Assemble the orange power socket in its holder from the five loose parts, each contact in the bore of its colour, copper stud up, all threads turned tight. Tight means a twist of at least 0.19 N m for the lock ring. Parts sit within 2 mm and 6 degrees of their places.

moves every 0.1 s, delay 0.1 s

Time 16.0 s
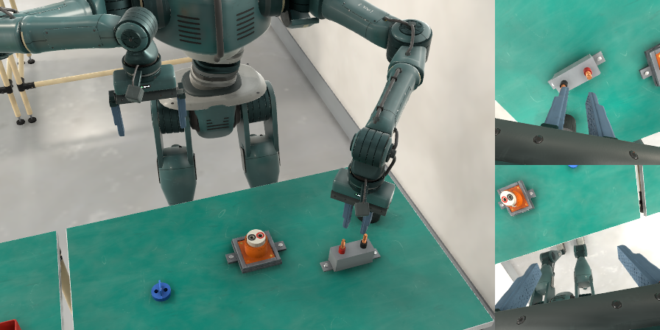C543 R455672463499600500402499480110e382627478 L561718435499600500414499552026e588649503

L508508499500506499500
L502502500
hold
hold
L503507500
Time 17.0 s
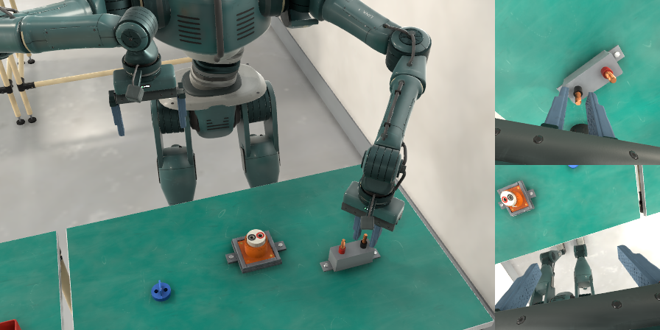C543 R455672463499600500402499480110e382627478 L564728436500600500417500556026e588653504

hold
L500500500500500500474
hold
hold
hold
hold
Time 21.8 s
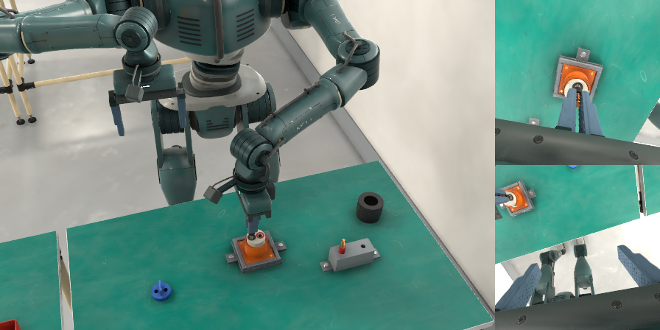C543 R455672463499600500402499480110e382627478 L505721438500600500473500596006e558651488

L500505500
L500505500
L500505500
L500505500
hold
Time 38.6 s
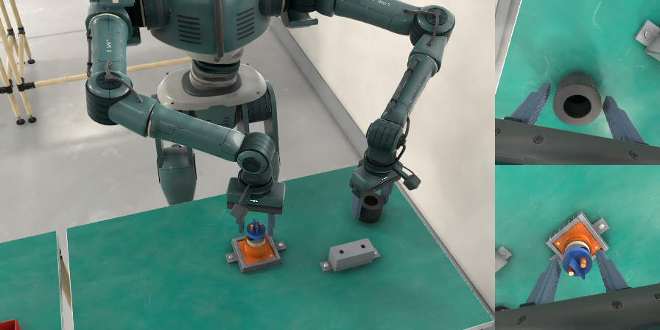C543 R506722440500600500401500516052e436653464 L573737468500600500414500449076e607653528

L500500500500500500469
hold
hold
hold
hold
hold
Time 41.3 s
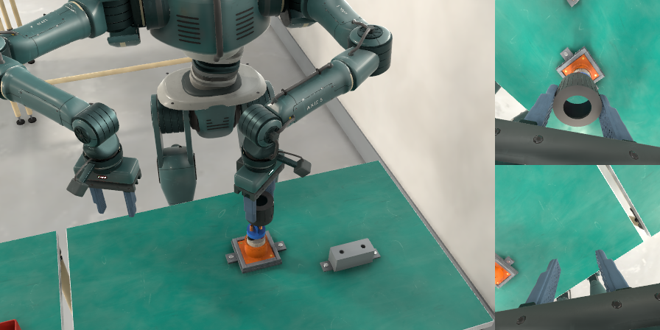C543 R436703436500600500401500516052e377641480 L508708440501600500444501417056e564644489

hold
L500500500
hold
L500501499
L501506499
L501512499
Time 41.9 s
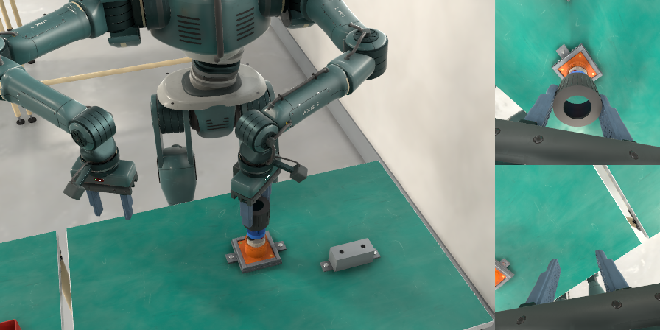C543 R435704436500600500401500516052e375642481 L507711439500600500444500417056e561646489

L501516499
L500517499
L500517500
L500517500499500500500
L500515500
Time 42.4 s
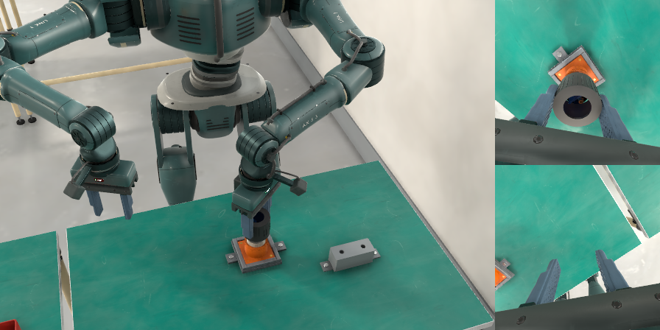C543 R435704436500600500401500516052e375642481 L507720439500600500444500417056e561651489

L500512500
L500508500
L500506500
L500505500
L500504500
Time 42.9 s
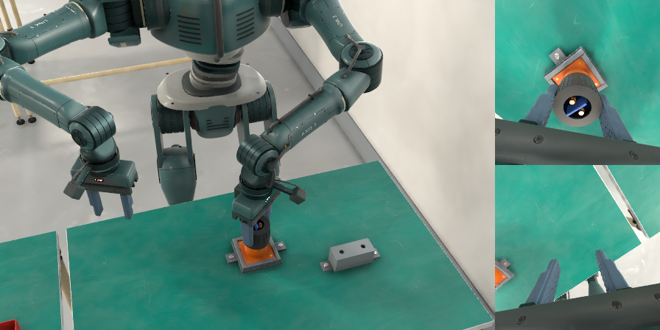C543 R435704436500600500401500516052e375642481 L507725439500600500444500417056e560653489

L500502499
R500501499
hold
hold
L500502499500503500500
L500502499500519500500
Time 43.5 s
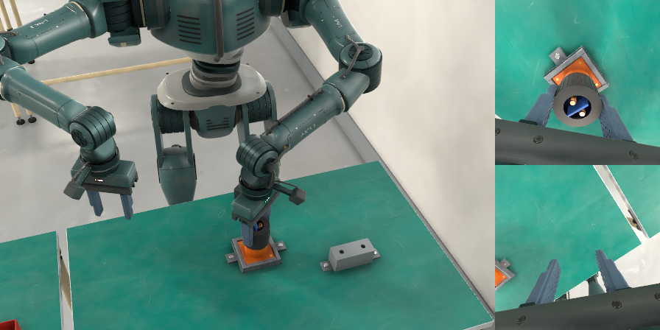C543 R435704436500600500401500516052e375642481 L507725439500600500443500418056e560654489

L500501499500537500500
L500501499500545500500
L500502499500547500500
L501502499500547500500
L501501499500547500500
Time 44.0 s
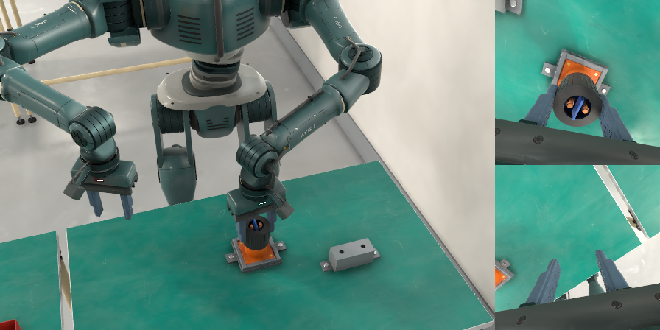C543 R435704436500600500401500516052e375642481 L507725439500600500405500467056e560654489

L501501499500547500500
L501502499500546500500
L501502499499547500500
L501502499499547500500
L501501499500547500500
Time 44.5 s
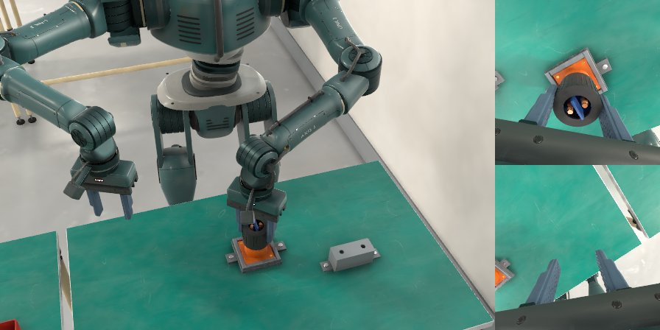C543 R435704436500600500401500516052e375642481 L507725439500600500415500553056e560655489

L501501499500547500500
L501501499499546500500
L501501499499546500500
L501501499500547500500
L501502499500547500500
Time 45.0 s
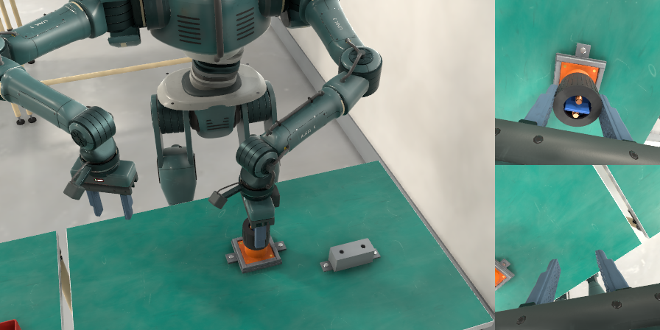C543 R435704436500600500401500516052e375642481 L507725439500600500488500599056e560656489

L501502499499546500500
L501502499499546500500
L501501498500546500500
L501502498500547501500
L501502499499546501500
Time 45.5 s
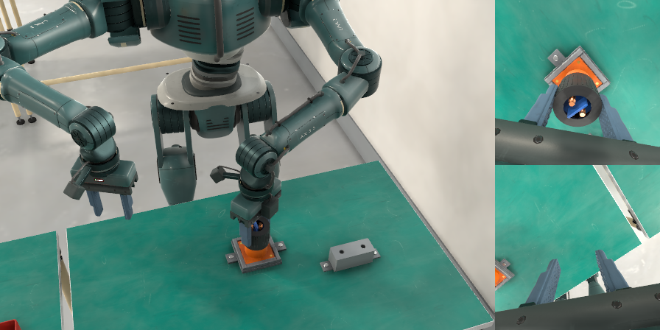C543 R435704436500600500401500516052e375642481 L507725439500600501569499572056e560657489

L501502499499546500500
L501501498499547500500
L501501498500547501500
L500502498500546501500
L500502499499546500500
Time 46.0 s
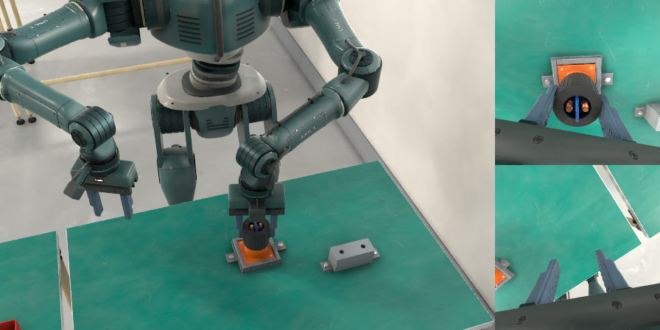C543 R435704436500600500401500516052e375642481 L507725439500600501598500482056e560657489

L500502499499534500500
L500502499500516501500
hold
hold
L500500500500500500500
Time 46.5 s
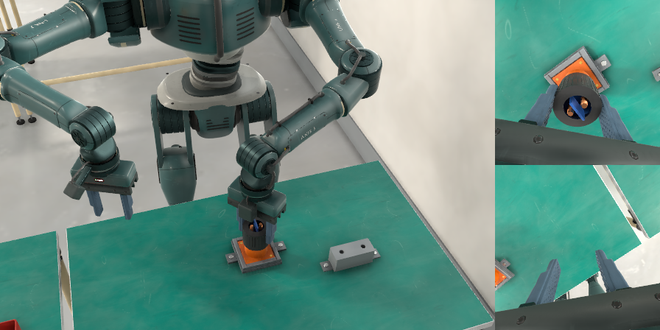C543 R435704436500600500401500516052e375642481 L507726439500600500584500446056e560657489

hold
hold
hold
L500500499500500500514
hold
hold
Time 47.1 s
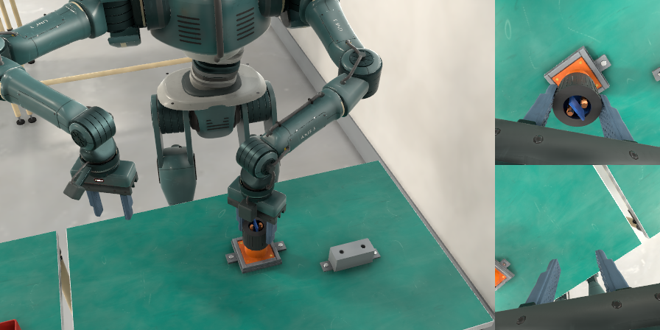C543 R435704436500600500401500516052e375642481 L507726439500600500584500445066e560657489

hold
L500500500500497500500
L500501500500480500500
L500502500500460500500
L500501500500451500500
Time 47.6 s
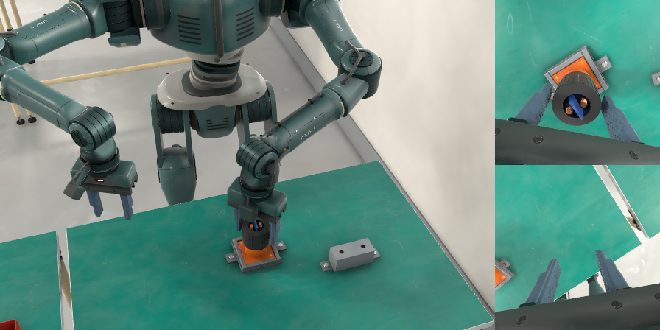C543 R435704436500600500401500516052e375642481 L507726439500600500590500457070e560658489

L500500500500449500500e500501500
L500500500500449500500
L500500500500449500500
L500501500501449499500
L500500500501449499500e498502500
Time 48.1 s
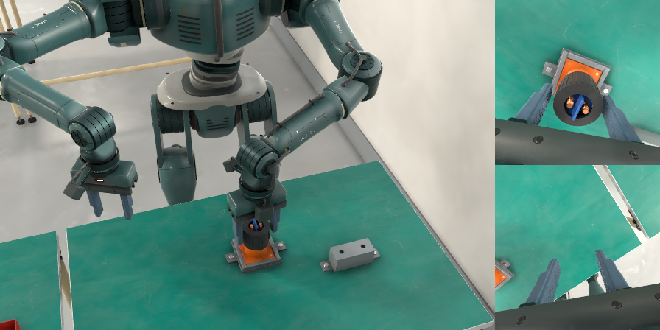C543 R435704436500600500401500516052e375642481 L507726439500600500587501549070e560659490

L500500500500449500500
L500500500500449500500
L500501501500449500500e500502500
L500500501500449499500
L501499500500449499500
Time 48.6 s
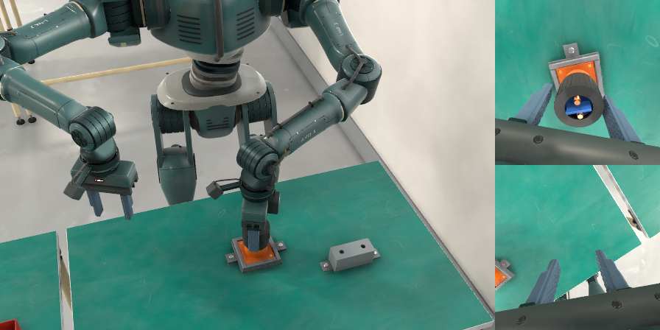C543 R435704436500600500401500516052e375642481 L507726439500600500497500600070e560661490

L500500500500449500500
L500500500500450500500
L500501500501449500500e499502500
L500501500500449500500
L500500500500449500500
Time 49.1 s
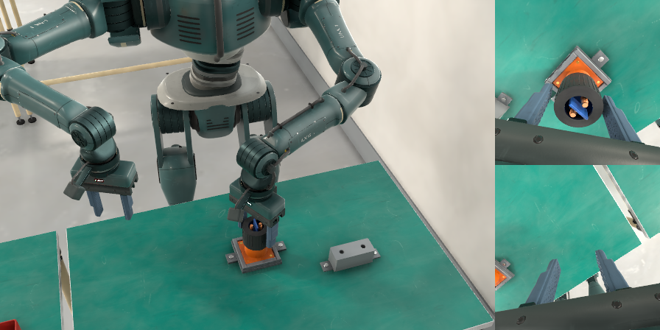C543 R435704436500600500401500516052e375642481 L507726439500600500415500553070e560664491

L500500500500450500500
L500500500500449500500
L500500500501449500500e499504501
L500500500501449500500
L499500500500449499500
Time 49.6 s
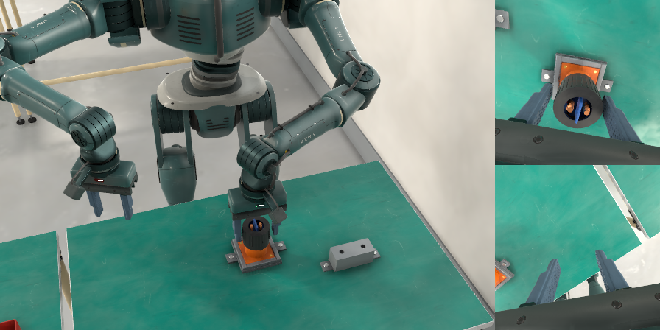C543 R435704436500600500401500516052e375642481 L507726439500600500409500459070e560667491

L499500500500451499500
L500500500500468500500e500501500
hold
hold
L500500500500500500475
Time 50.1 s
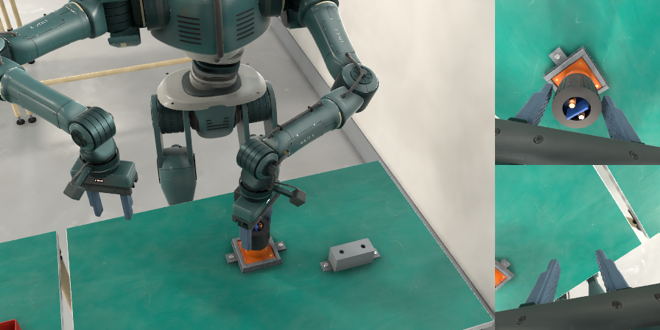C543 R435704436500600500401500516052e375642481 L507726439500600500446500416070e559668492

hold
hold
hold
hold
hold
L500500500500509500500
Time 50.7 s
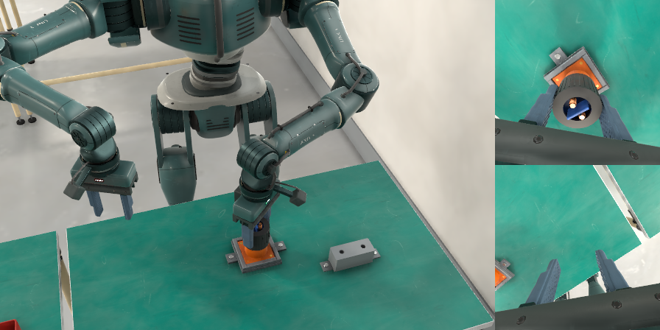C543 R435704436500600500401500516052e375642481 L507726439500600500446500416056e559668492

L500501500500528500500
L500502500500541500500
L500502500500545500500
L500503500500546500500
L500503500500546500500
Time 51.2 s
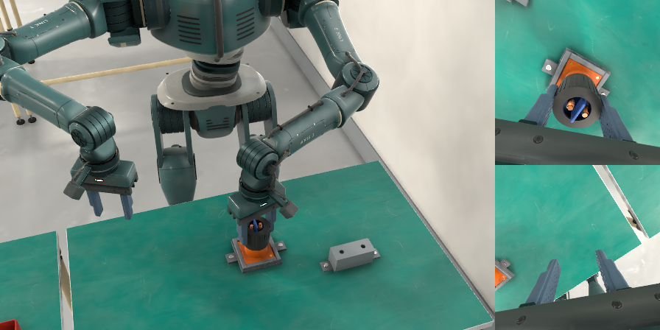C543 R435704436500600500401500516052e375642481 L507726439500600500407500464056e559666491

L500503500500546501500
L500502500500546501500
L500502500500546501500
L501502500500546501500
L501502500500546501500
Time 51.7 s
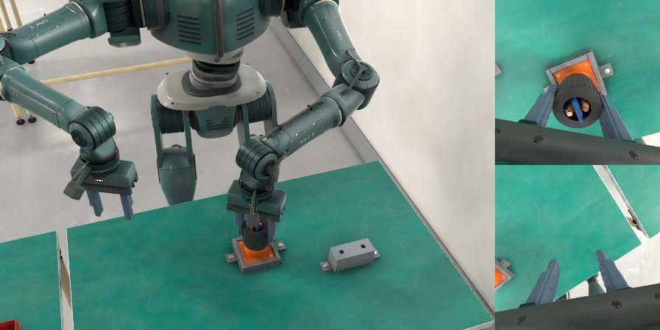C543 R435704436500600500401500516052e375642481 L507726439500600500409500542056e559665491

L501502500500546501500
L501502500500546500500
L501502500500546500500
L501502499500545501500
L501502499500546501500
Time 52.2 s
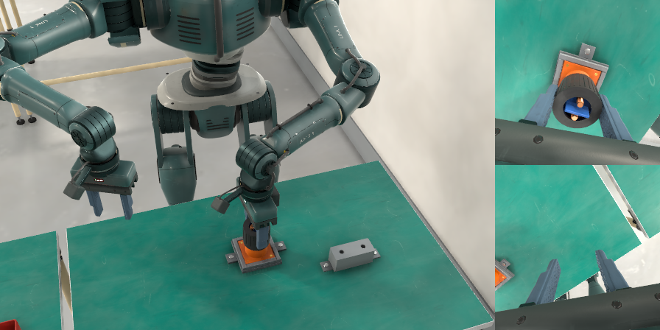C543 R435704436500600500401500516052e375642481 L507726439500600500484500599056e560664491

L501502499499546501500
L501502499499546500500
L501502499500545500500
L501502499500546500500
L501502499500546501500
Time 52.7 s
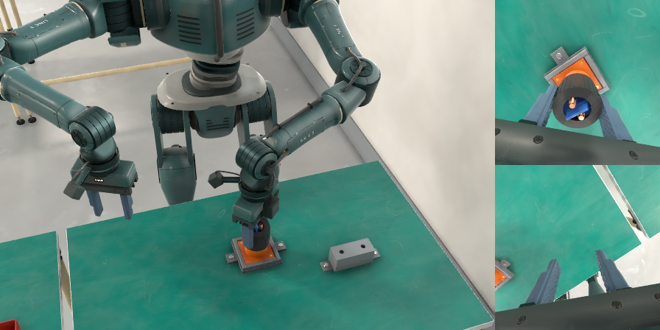C543 R435704436500600500401500516052e375642481 L507726439500600500559500581056e560663490

L501502499500546501500
L501502499499546500500
L501503499499546500500
L501502499500546500500
L501502499500546500500
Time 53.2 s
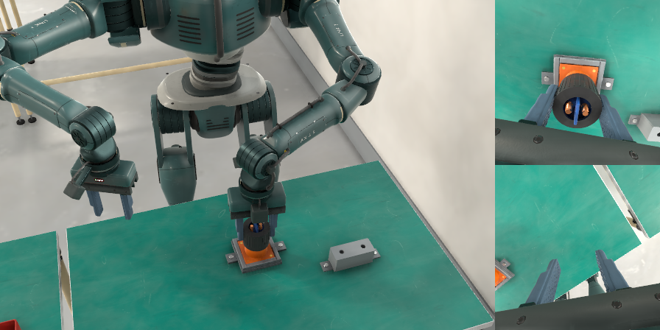C543 R435704436500600500401500516052e375642481 L507726439500600500600500505056e560662490

L500502499500543500500
L500502499500526500500
L500502499500509500500
hold
hold
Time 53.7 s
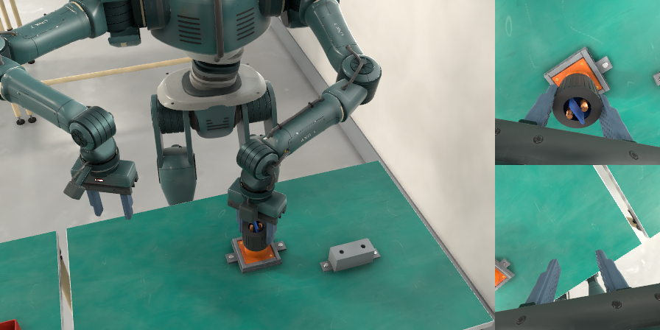C543 R435704436500600500401500516052e375642481 L507727439500600500586500449056e560662490

L500500500500500500500
hold
hold
hold
L500500499500500500514
hold
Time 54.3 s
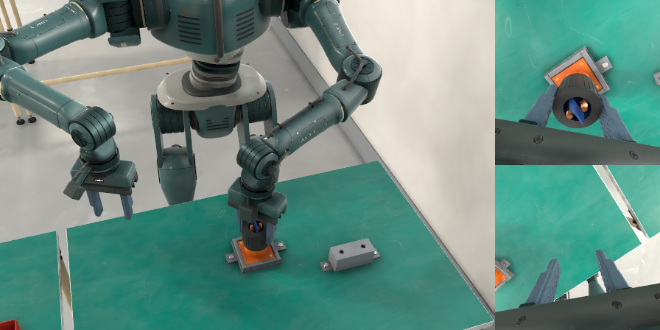C543 R435704436500600500401500516052e375642481 L507726439500600500586500448056e560662490

R500500500
hold
L500500501500498500500
L500501500500482500500
L500502499500461499500
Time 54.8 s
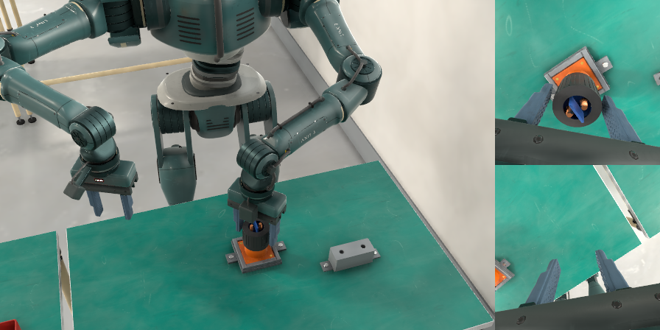C543 R435704436500600500401500516052e375642481 L507727439500600500591500459070e560662490

L500502499500451499500
L500501500500450500500
L500500501500450500500e501502501
L500500501501449500500
L500500500501449500500
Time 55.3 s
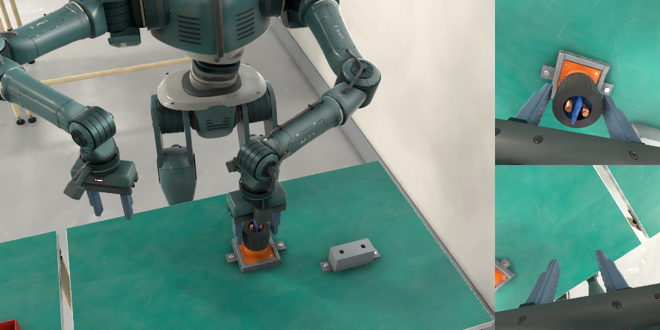C543 R435704436500600500401500516052e375642481 L507727439500600500591500542070e560664491

L500501500500449499500
L500500500500449499500
L500500500500450500500
L500500500500449500500e499503500
L500500500501449500500
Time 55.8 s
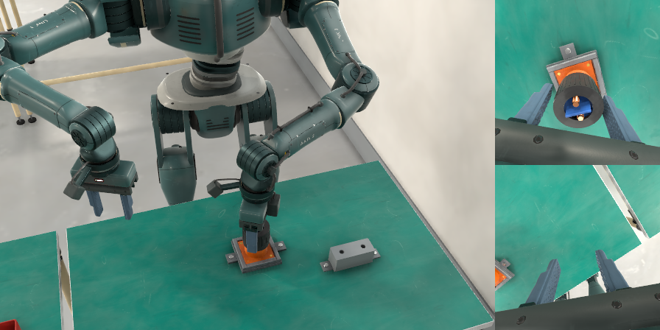C543 R435704436500600500401500516052e375642481 L507727439500600500516500599070e559667492

L500500500500449500500
L500501501500449499500
L500500500501449499500
L500500500501449500500
L500500500500449500500
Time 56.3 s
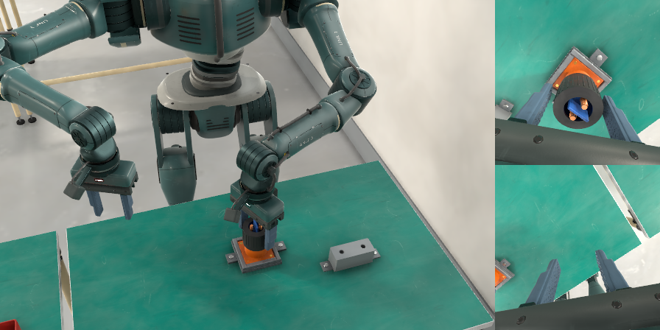C543 R435704436500600500401500516052e375642481 L507727439500600500420500560070e558671493

L500501500500449499500e498504501
L500500500500449499500
L500500500500449500500
L499500501500449500500
L500500500501449500500
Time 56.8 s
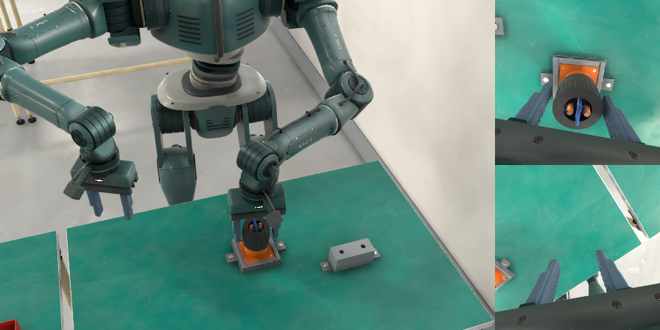C543 R435704436500600500401500516052e375642481 L507727439500600500403500476070e557674494

L500500500501450500500
L500501500500451499500e497506502
L500501500500467499500
L500500500500488500500
hold
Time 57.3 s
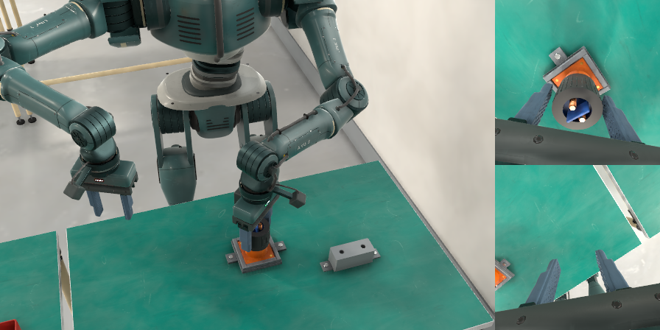C543 R435704436500600500401500516052e375642481 L507727439500600500448500415070e555678495

L500500500500500500475
hold
hold
hold
hold
